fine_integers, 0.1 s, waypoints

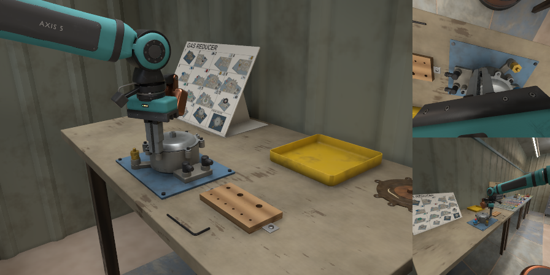R 625 -125 83, 0 0 -100, -32 95 0, 6. Base. Camera 194 -791 383, 62 70 -34, 74 -68 -5
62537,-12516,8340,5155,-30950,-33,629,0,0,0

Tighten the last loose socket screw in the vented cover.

62525,-12233,8340,-3472,-31193,-57,322,3,6,-3
